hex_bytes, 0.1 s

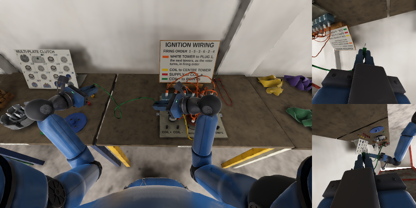R 6 433 329, -81 47 35, -39 0 -92, 10. L -312 422 422, 37 40 84, -85 -23 48, 11. Base. Head 0 52. Camera 710, 0 79 61, 100 0 0

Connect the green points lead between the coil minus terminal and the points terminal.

800800800800800800FEA800800800800800800FF47E8792800800800
